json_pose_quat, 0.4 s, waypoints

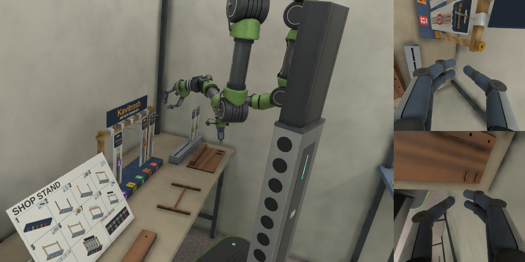R 377 -175 143, 8 -35 -93, 61 -72 33, 16, tips 0 -17 146, 12 16 147, -12 16 147. L 544 112 355, 56 23 -80, 73 32 61, 13, tips 0 16 145, 12 -14 147, -12 -14 147. Base. Camera -526 1183 794, 59 -73 -36, -75 -65 10
{"right": {"position": [0.377, -0.175, 0.143], "rotation": [0.182, 0.928, 0.324, -0.020], "gripper": 0.016, "thumb": [0.000, -0.017, 0.146], "index": [0.012, 0.016, 0.147], "middle": [-0.012, 0.016, 0.147]}, "left": {"position": [0.544, 0.112, 0.355], "rotation": [0.180, 0.521, 0.791, 0.265], "gripper": 0.013, "thumb": [0.000, 0.016, 0.145], "index": [0.012, -0.014, 0.147], "middle": [-0.012, -0.014, 0.147]}, "base": [0.000, 0.000, 0.000]}

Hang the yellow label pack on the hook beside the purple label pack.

{"right": {"rotation": [0.182, 0.928, 0.324, -0.019], "thumb": [0.000, -0.018, 0.146], "index": [0.012, 0.015, 0.147]}, "left": {"gripper": 0.014, "middle": [-0.012, -0.015, 0.147]}, "base": [0.019, -0.097, 0.002]}
